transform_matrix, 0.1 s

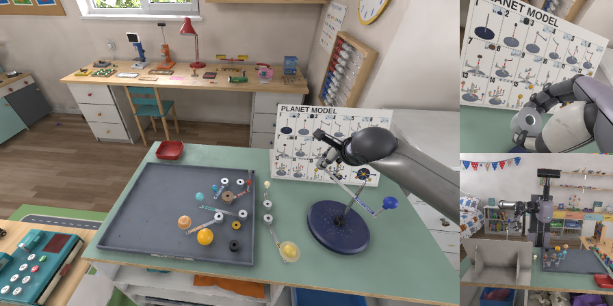R 509 -334 1041, 26 26 -93, 69 -72 -1, 22, tips 13 21 104, 21 56 105, 6 57 105, -8 36 47. Base. Head -8 41. Camera 134 -15 1438, 75 -10 -65, -14 -99 0
matrix: 0.675 0.691 0.259 0.509 0.641 -0.723 0.258 -0.334 0.365 -0.008 -0.931 1.041; gripper: 0.022; thumb: 0.013 0.021 0.104; index: 0.021 0.056 0.105; middle: 0.006 0.057 0.105; ring: -0.008 0.036 0.047
base: 0.000 0.000 0.000
head: -0.139 0.714

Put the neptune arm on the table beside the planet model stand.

matrix: 0.840 0.426 0.335 0.532 0.395 -0.905 0.161 -0.307 0.371 -0.003 -0.928 0.988; gripper: 0.008; thumb: 0.015 0.042 0.097; index: 0.019 0.045 0.102; middle: 0.005 0.047 0.101
